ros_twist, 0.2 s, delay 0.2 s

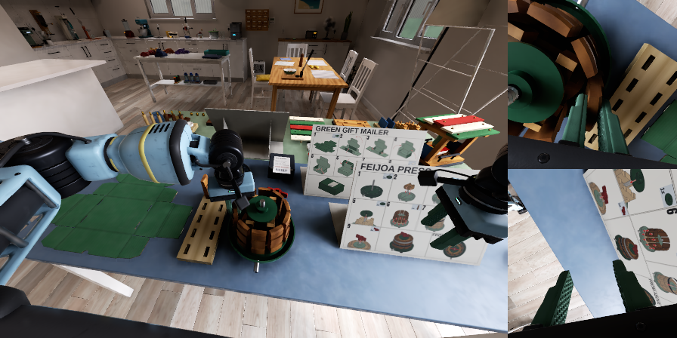R 419 -375 220, 0 -1 -100, 98 -22 0, 48. L 461 100 168, -1 -1 -100, -29 96 0, 13. Base. Camera 184 10 587, 73 9 -67, 12 -99 0

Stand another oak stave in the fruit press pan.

right_twist: {linear: {x: 0.000, y: 0.000, z: 0.000}, angular: {x: 0.00, y: 0.00, z: 0.00}}
right_gripper: {position: 0.048}
left_twist: {linear: {x: 0.003, y: -0.002, z: -0.022}, angular: {x: 0.00, y: 0.00, z: 0.00}}
left_gripper: {position: 0.000}
cmd_vel: {linear: {x: 0.000, y: 0.000}, angular: {z: 0.00}}
